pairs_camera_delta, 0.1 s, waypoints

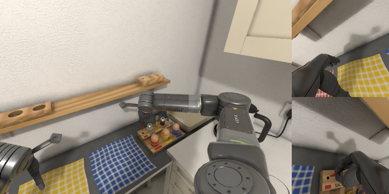R -18 135 722, 0 87 50, -6 -50 86, 0, tips 15 38 124, 24 50 125, 7 55 125, -10 43 56, -22 42 51. L -382 271 459, 0 87 50, 75 33 -57, 96, tips 15 12 123, 21 -106 124, 4 -106 125, -13 -107 122, -28 -104 102. Base. Head -49 30. Camera 599, 0 -87 -50

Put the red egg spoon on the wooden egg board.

R: position x=+0 y=+9 z=+6 rotation rx=-0.2 ry=-0.3 rz=-0.5 thumb thumb_x=+0 thumb_y=+8 thumb_z=-2 index index_x=-1 index_y=-2 index_z=-1 middle middle_x=+0 middle_y=-5 middle_z=-3 ring ring_x=+0 ring_y=+0 ring_z=+0 little little_x=+0 little_y=+0 little_z=+0 | L: position x=-1 y=+0 z=+1 rotation rx=+0.1 ry=+0.0 rz=+0.0 | base forward=+0 left=+0 turn_left=+0.0
